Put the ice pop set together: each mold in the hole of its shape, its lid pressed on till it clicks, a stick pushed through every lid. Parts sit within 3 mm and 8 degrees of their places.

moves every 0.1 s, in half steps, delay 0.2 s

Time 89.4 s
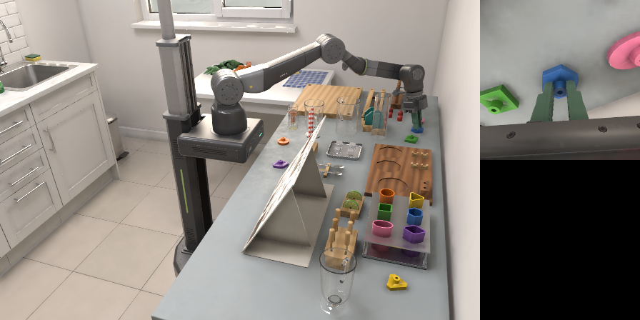C530 R675707659517597481574500567016e578618669

R478424446
R470428428500498500500
R464436416
R462442410
R461456406500498502500
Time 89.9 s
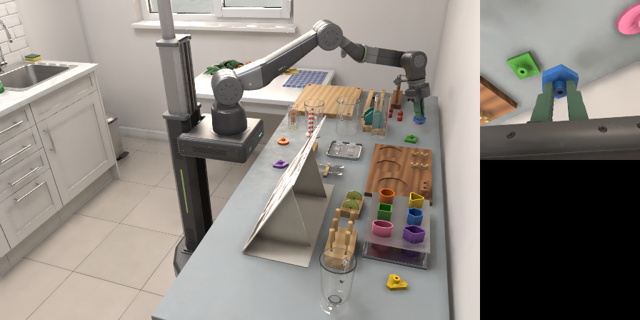C530 R670689646518597481574500568016e572599660

R459474402
R459488398500498500500
R459492396
R459492396500498500500
R459492398
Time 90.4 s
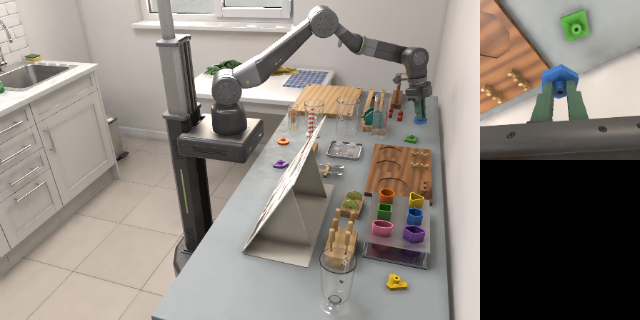C530 R660681620518597482572500569016e566587646

R457492398500498500500
R457492398
R459492398498498500500
R459494398498498500500
R459492396500498500500
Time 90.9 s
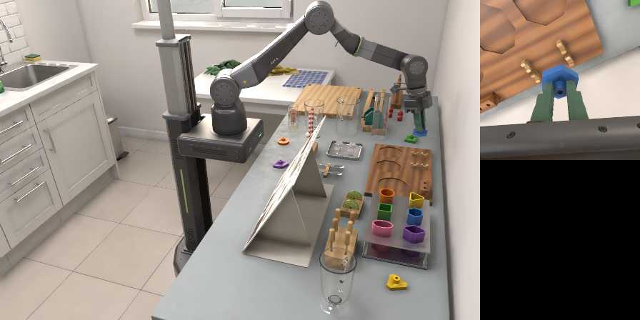C530 R649680592518597482571500570016e560582631

R459492396500498500500
R459492398
R459492400498498500500
R459492400500498500500
R459492398500498500500
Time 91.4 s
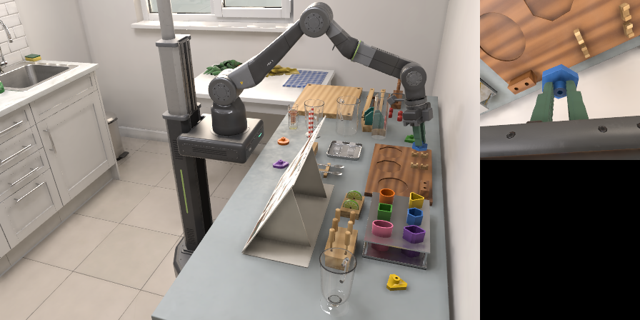C530 R639678563519597482570500572016e556582616

R459494398
R459494400498498500500
R459492398
R459492398500498500500
R459494400500496500500
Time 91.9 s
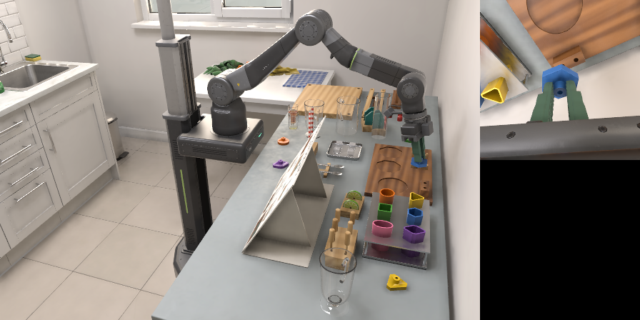C530 R628677535519597482568500573016e552586601

R459492400
R461492402
R461492402498498500500
R462494410
R468498422
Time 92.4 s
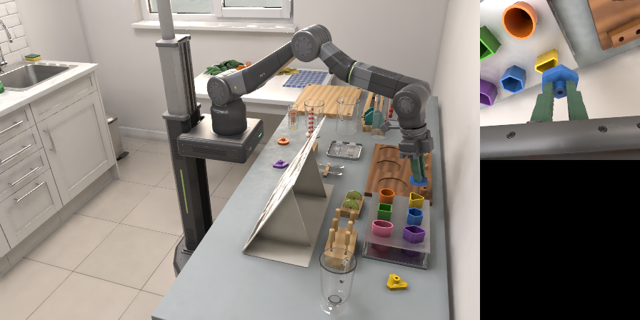C530 R617675507519597483567500575016e548597585

R476506442500498500500
R484516462
R490516480
hold
hold
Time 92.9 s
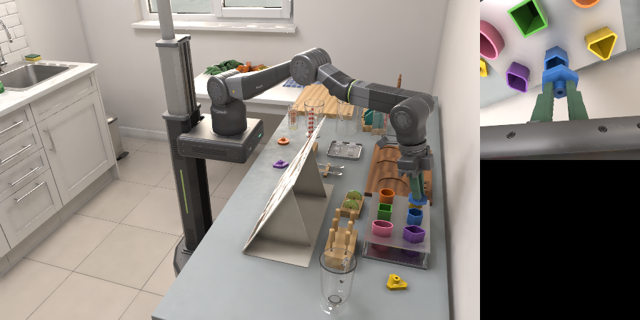C530 R611678489519597483565500576016e547610575

hold
hold
hold
R500498506
R500498508
hold
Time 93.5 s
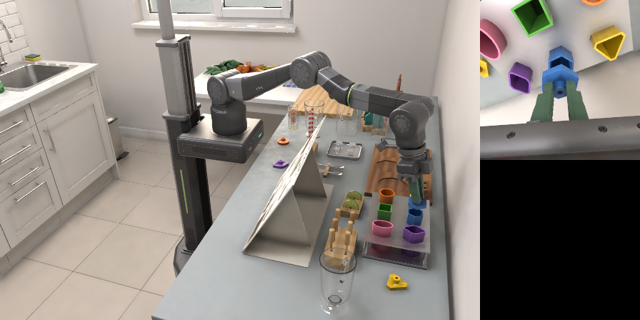C530 R611678489519597483565500576016e547610575

hold
hold
R498516504498496500500
R498534504496492500500
R500534504
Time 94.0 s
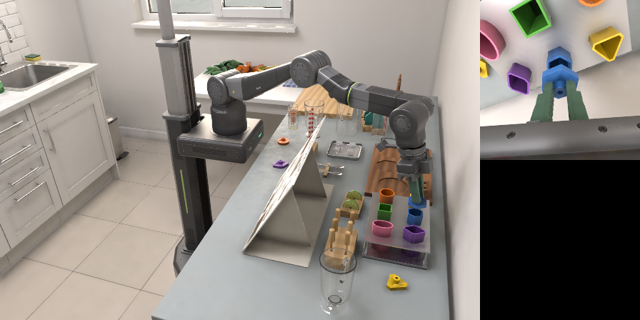C530 R611679490519597483564501576016e547609576

R500522502
R498514502
R498512502
R498514504500498500500
R498516504
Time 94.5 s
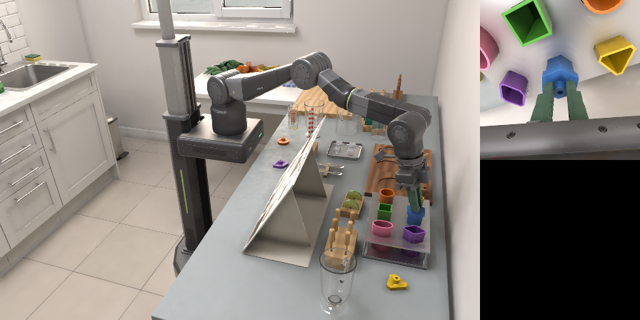C530 R611686490520596482563501578016e547611575

R498516502
R498522502
hold
hold
R498510502
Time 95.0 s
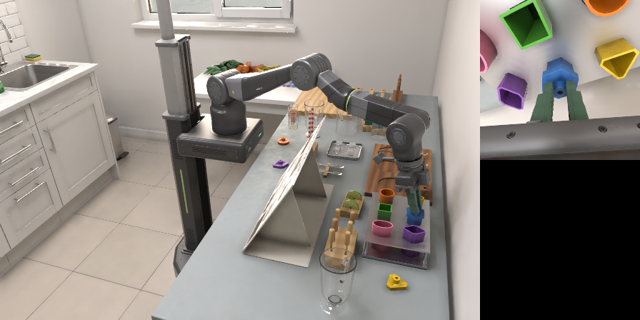C530 R611687490521596482562501579016e548612575

R498502504
R498500502
hold
R498500504
hold
R498500504500500502515
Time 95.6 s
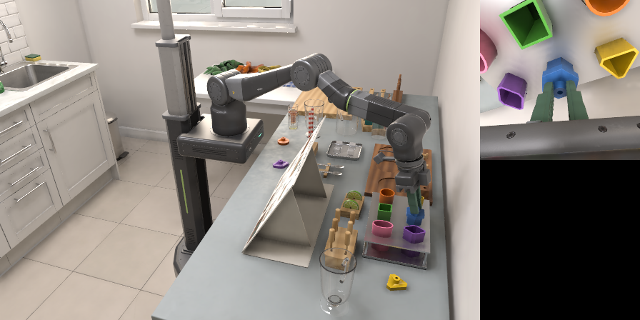C530 R611687490520596483562501579016e547611575

hold
hold
hold
hold
hold
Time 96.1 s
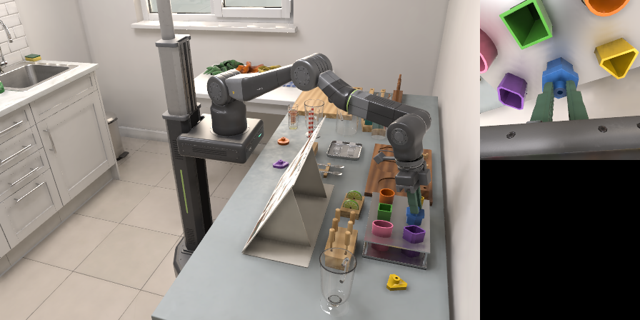C530 R611687490520597483562501579027e548611575

R500496502
R500478504
R502460512
R510450536500504500500
R520456564502506500500
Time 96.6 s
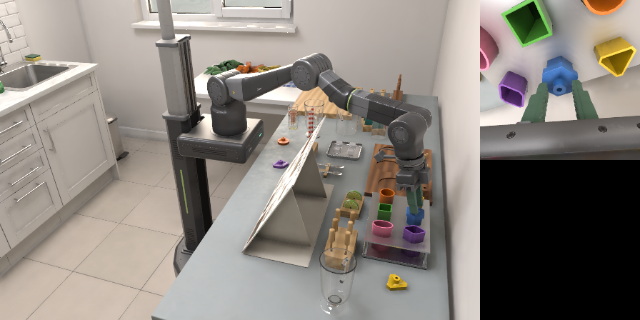C530 R611683491519597483562501579031e547609576

R528472586504506502500
R531492600504508504500
R533504604506508502500
R533506604506508502500
R533506604504508504500
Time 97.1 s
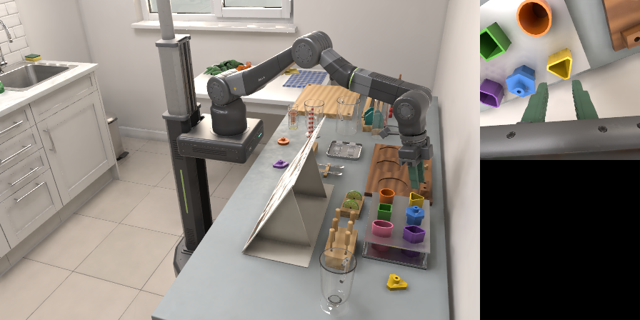C530 R619678513517597485567500574031e550595589

R533508604504508504500
R533508604506508502500
R533508604506508502500
R533508604506508502500
R533510604504508504500
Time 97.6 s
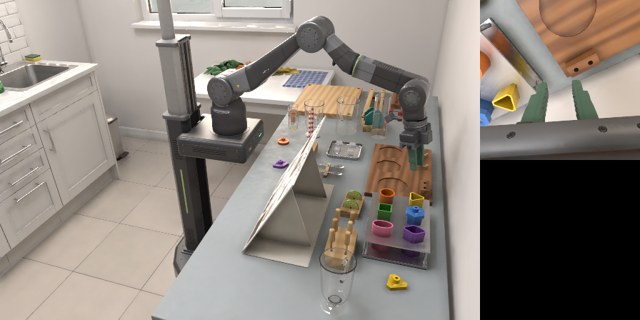C530 R627681538513598488572499569031e554589601

R533508604504508504500
R533508604506508502500
R533508602506508502500
R533508602504506504500
R533510604504506504500
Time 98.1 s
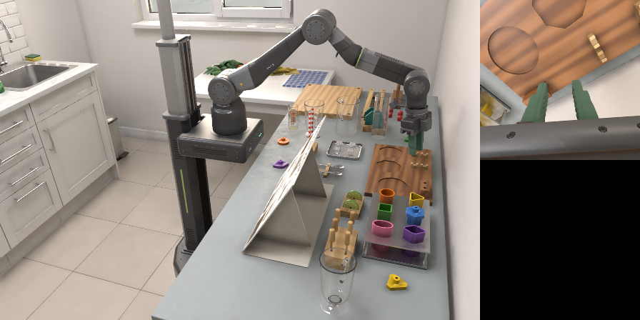C530 R638684569509599492578498563031e560586617

R533508604506508502500
R533508602506508502500
R533508602504508502500
R533510602504508504500
R533510602504508504500
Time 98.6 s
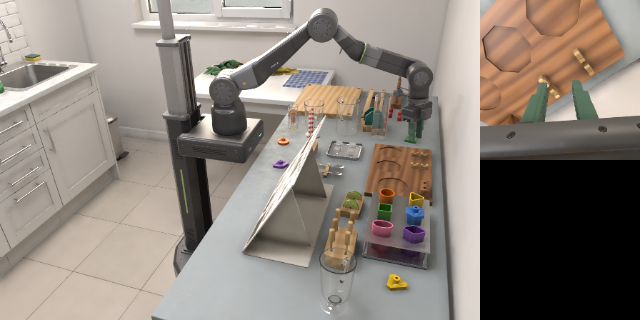C530 R647686597506600495582498557031e565589631

R533508600504508502500
R531510600506508502500
R531516598506508504500
R529524592504508504500
R526532576502506502500
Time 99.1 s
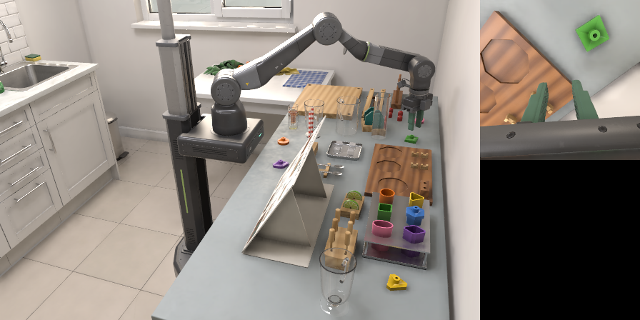C530 R657690625501600498586500550031e571597645

R518538556502504500500
R510538534502502500500
R504530518
R500516506
hold
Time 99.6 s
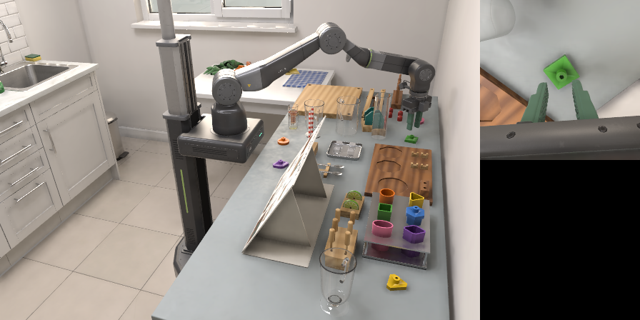C530 R662700639500600499588500547031e576607652

hold
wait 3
R496498496
hold
R496498496
hold
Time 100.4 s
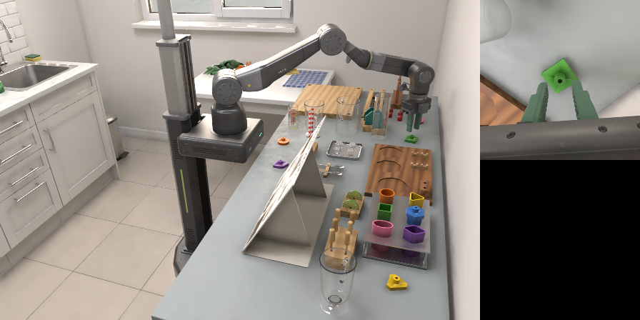C530 R661701639500600500588500547031e576607652

hold
R500512500502502500500
R500528500
R498536498
R498530498
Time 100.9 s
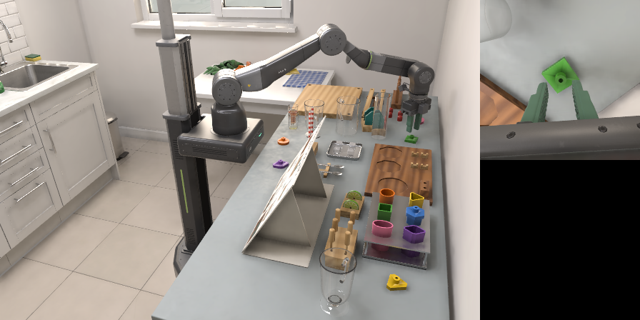C530 R662703639500600500589500547031e577609652

R498522500
R498512500
R498504500
hold
hold
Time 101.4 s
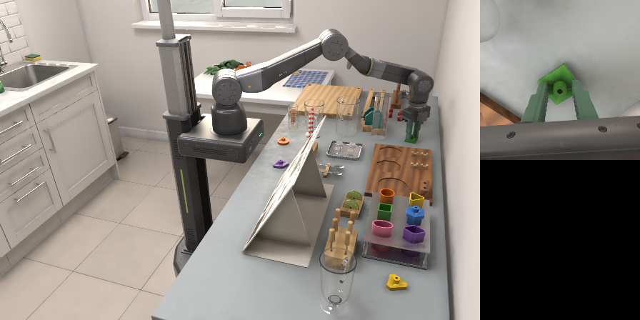C530 R662709639500600500589500546031e578612652

R498498498500500500469
hold
hold
hold
hold
hold
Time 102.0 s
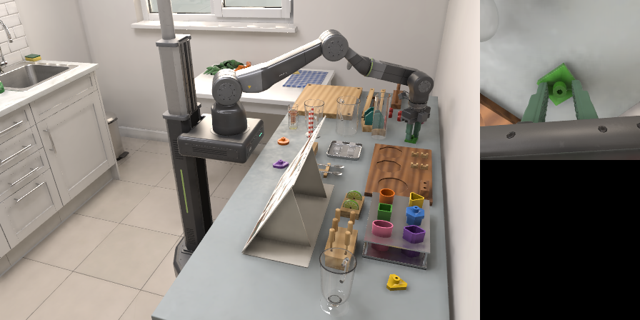C530 R662710639500600500589500547016e578612652

R496494500
R496476498
R496454496
R490432484
R480422468
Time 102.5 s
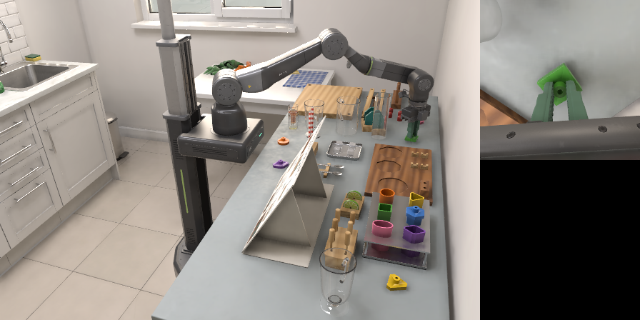C530 R662705638500600500589500547015e577609651

R468430440500498500500
R458450420500496500500
R451468406500496500500
R449480402500496500500
R449484402498496500500
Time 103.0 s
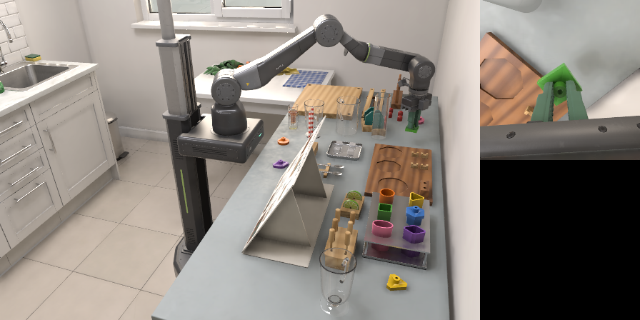C530 R653690621500600501588499548015e570594642

R449486402498496502500
R449486402500496502500
R449488402500496500500
R449488402500496500500
R449486404500496500500
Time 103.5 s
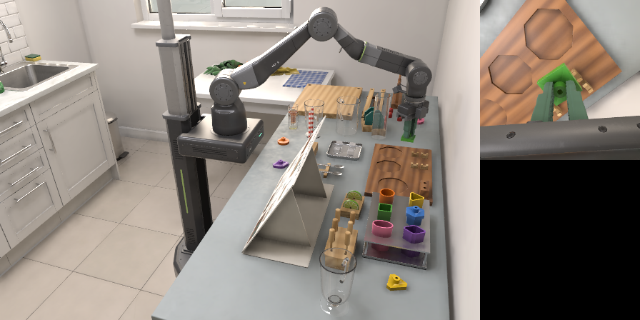C530 R640686594500600500585500552015e563587628

R449486402500496500500
R449488402498496500500
R451486402498496500500
R451486404500496500500
R449486404500496500500
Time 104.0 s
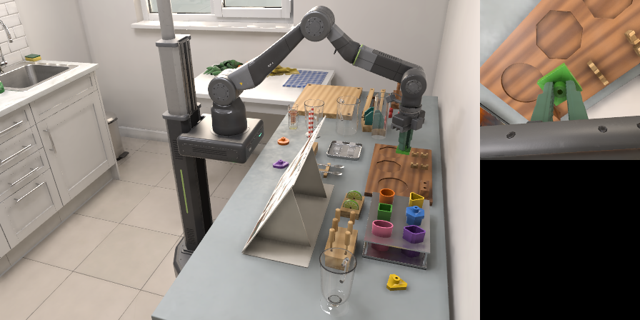C530 R626683567500600500583500555015e557584614

R449488404498496500500
R451486404498496500500
R451486404500496500500
R451488404500496500500
R449488404500496502500
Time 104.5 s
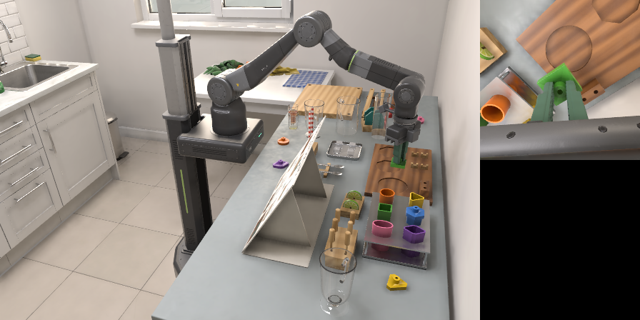C530 R614680543500600500581500558015e552585603

R449486404498496500500
R451486404498496500500
R451488406500496500500
R452488410500496500500
R456492422
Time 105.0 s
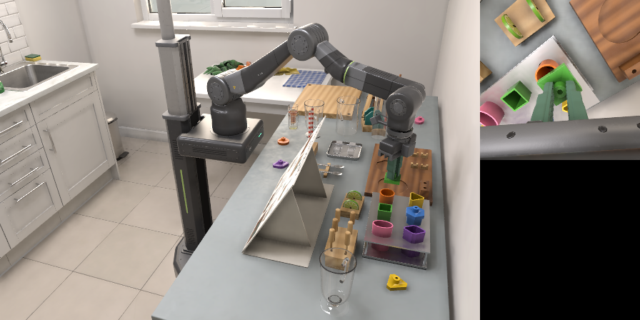C530 R600677513500600501579500562015e545593584

R464498436498498500500
R474508454
R484514472498498500500
R492512488
hold
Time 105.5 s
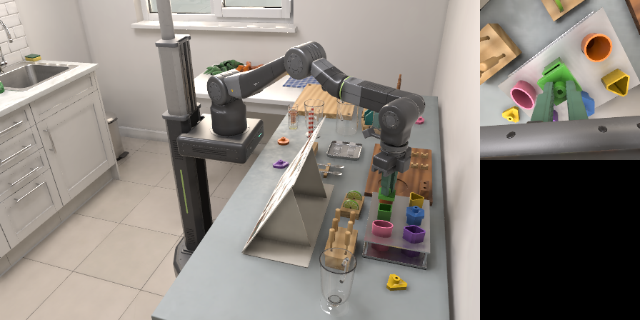C530 R591678497500600500577500563015e542603575

hold
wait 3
R500498508
hold
hold
hold
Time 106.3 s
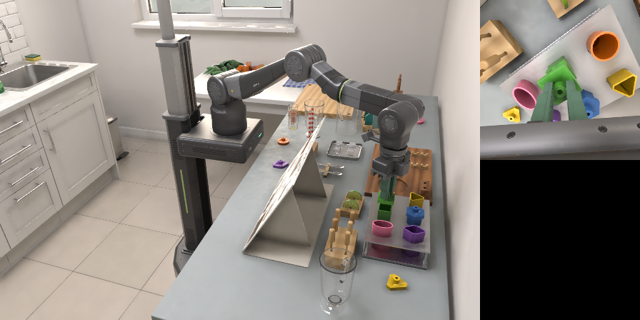C530 R591679497500600500577500564015e542603575

R500516502502500498500
R502532500502500494500
R502532500
R498520502
R498514504
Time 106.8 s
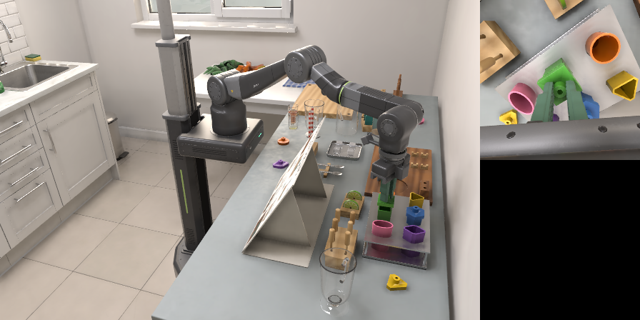C530 R592684497502600501577498564015e542605574

R498514502
R498514502
R498514502
R500516504
R500520504
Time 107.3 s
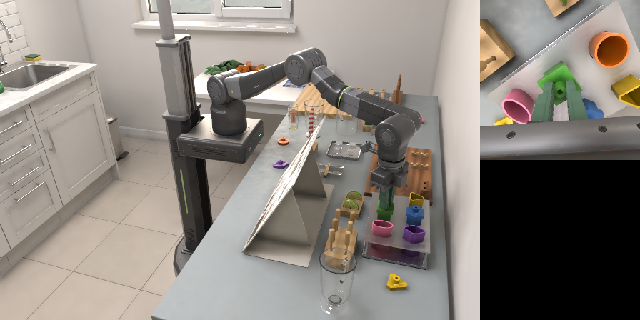C530 R592688497503600501577498564015e543606573

hold
hold
R498510504
R498500504
hold
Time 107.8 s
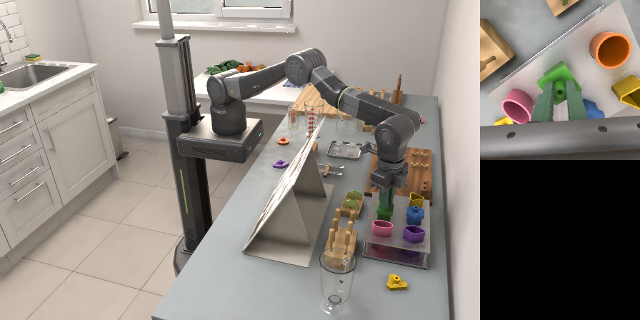C530 R592688497503600500577498564015e543607573

R498498504
hold
hold
R500498504500500500516
hold
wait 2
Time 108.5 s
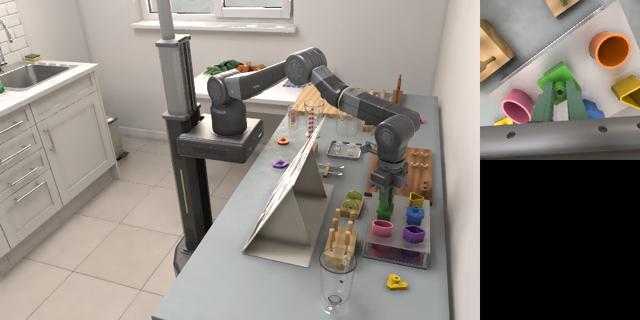C530 R592688497502600501577498564015e543606573

R498498502
hold
R498488502
R498468506500498504500
R508452522498496504500
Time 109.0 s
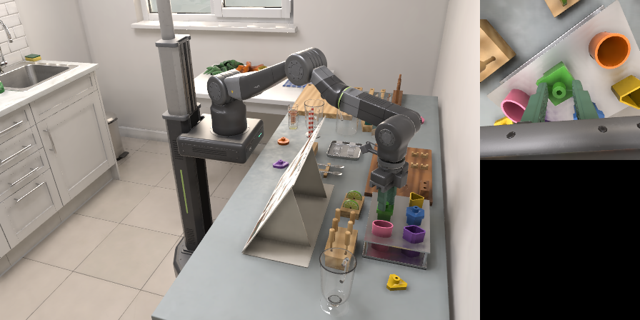C530 R592688497502600501577498564031e543606573

R522452548498492500500
R536464574500488498500
R544480590500486498500
R549494598500484496500
R547500600500484496500
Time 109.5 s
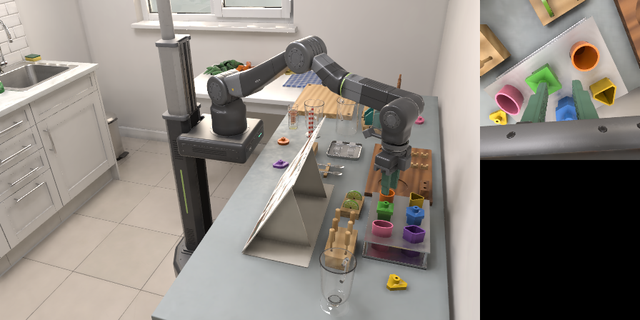C530 R598678508502600500572499569031e545594583

R547500600502484496500
R549500600502484496500
R549502600500484496500
R549502600500484496500
R547500600500484496500
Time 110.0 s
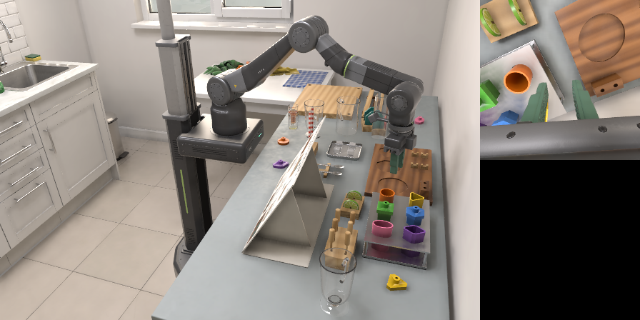C530 R611679535505600501561496579031e549584598

R547500598500484494500
R547502598500484494500
R549502600500484496500
R549502600500484496500
R549502598500484496500
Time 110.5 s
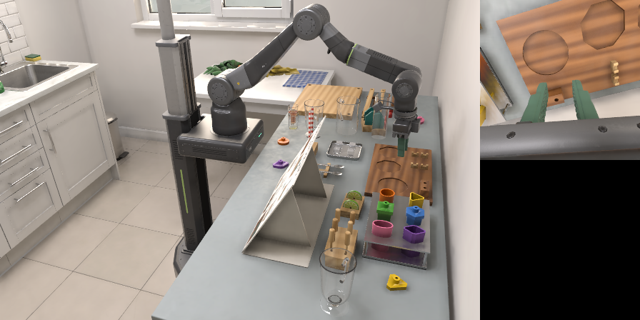C530 R625679562509600502548494587031e553580613

R547502598500484494500
R547502598498484494500
R547500598498484496500
R547502598500484496500
R547502598500484494500
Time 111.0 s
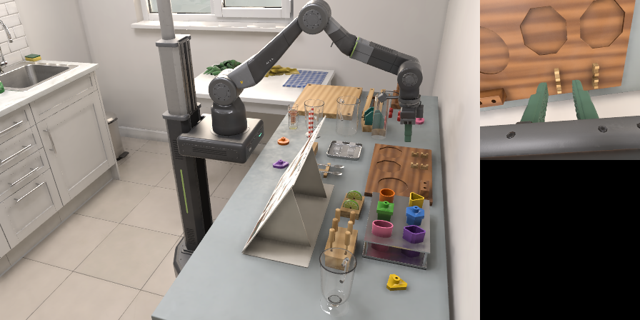C530 R638680589513599502534494594031e558580626

R547502598498484494500
R547500598498484496500
R547502596498484496500
R549502596498484494500
R547502596498484494500
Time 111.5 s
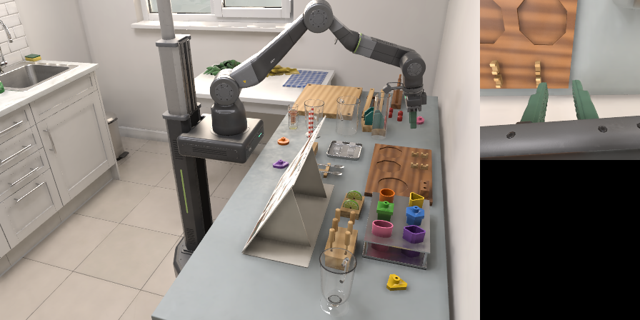C530 R652681616516599503519494598031e563583640

R547500596498484494500
R547502596500484494500
R547502598500484496500
R547502598498484496500
R547508596498484494500
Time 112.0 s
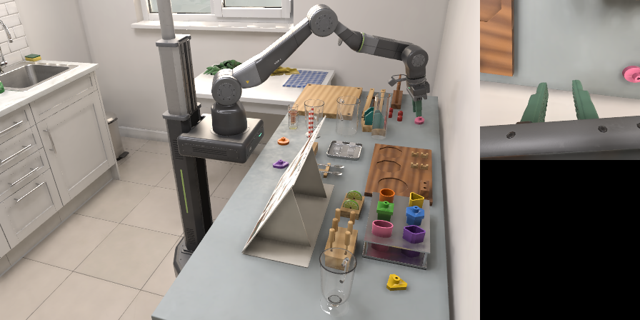C530 R666682643520598504504495600031e569592654

R545518592498484494500
R544530588498486494500
R542540584498486494500
R536546574498488496500
R530544562498490496500
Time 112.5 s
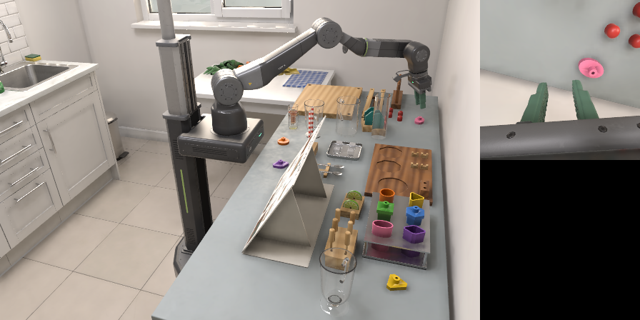C530 R679688669523597504489498599031e575610667

R522540544498492496500
R512534526
R504522512500498498500
R500508504
hold
